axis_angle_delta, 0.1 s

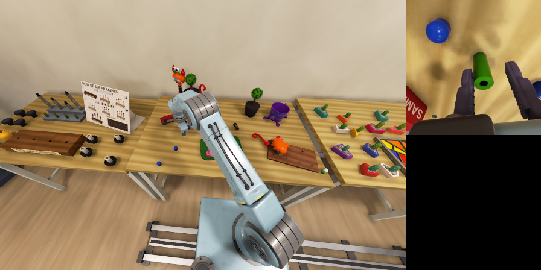R 575 379 42, 1 0 -100, -87 -50 -1, 37. Base. Camera 16 192 693, 63 6 -78, 10 -100 0

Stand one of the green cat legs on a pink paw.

position: 0.0 0.0 0.0; rotation: 0.99 0.12 -0.01 0.5; gripper: 1.4
base: 0.0 0.0 0.0
